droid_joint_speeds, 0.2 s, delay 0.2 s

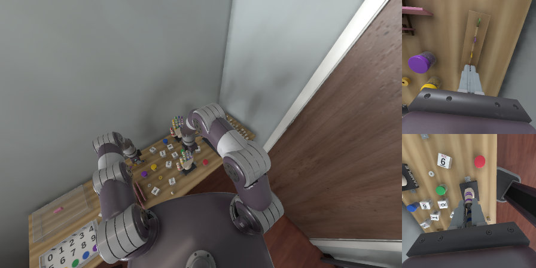R joints -25 38 34 77 0 31 -96, 449 -10 194, -1 0 -100, -86 -51 1, 16. L joints 21 87 -5 68 -1 30 -88, 514 368 47, 0 0 -100, 92 39 0, 1. Torso joints 850. Base. Camera 18 -10 939, 60 -9 -79, -15 -99 0

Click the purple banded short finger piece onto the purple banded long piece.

[0.00, 0.05, 0.00, -0.03, 0.00, -0.02, 0.00, 1.00, 0.00, 0.00, 0.00, -0.01, 0.00, 0.01, 0.00, 1.00, 0.000, 0.000, 0.000, 0.00]
